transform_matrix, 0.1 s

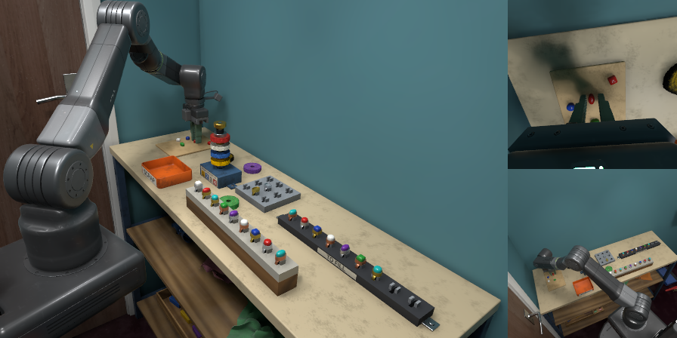R 676 250 24, 0 0 -100, -29 -96 0, 21. Base. Camera -222 -729 541, 71 56 -43, 63 -78 3
matrix: 0.958 -0.287 -0.003 0.676 -0.287 -0.958 -0.001 0.250 -0.003 0.002 -1.000 0.024; gripper: 0.021
base: 0.000 0.000 0.000

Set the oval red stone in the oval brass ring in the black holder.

gripper: 0.000
